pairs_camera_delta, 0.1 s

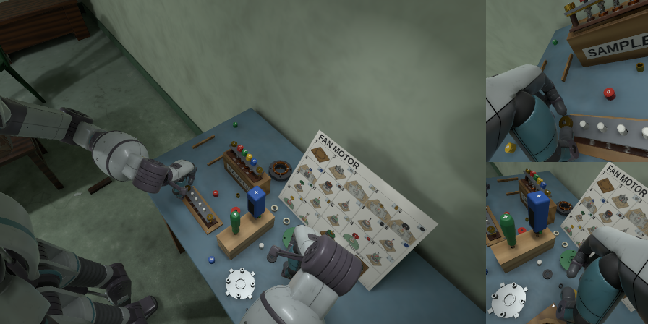R 117 257 810, -27 67 69, 32 -61 72, 8, tips 24 38 133, 26 78 136, 9 54 92. L -202 95 1138, 3 62 78, -33 75 -58, 11, tips 24 -36 134, 26 -80 135, 9 -54 93. Base. Camera 999, -2 -62 -79

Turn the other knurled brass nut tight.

R: position x=-1 y=+0 z=+1 rotation rx=-0.1 ry=-0.1 rz=+0.0 thumb thumb_x=+0 thumb_y=-1 thumb_z=+0 index index_x=+0 index_y=+0 index_z=+0 middle middle_x=+0 middle_y=+0 middle_z=-1 | L: position x=-1 y=+0 z=+1 rotation rx=+0.4 ry=-0.5 rz=+0.0 grip=+1 thumb thumb_x=+0 thumb_y=+1 thumb_z=+0 index index_x=+0 index_y=+0 index_z=+0 middle middle_x=+0 middle_y=+0 middle_z=+0 | base forward=+0 left=+0 turn_left=+0.0
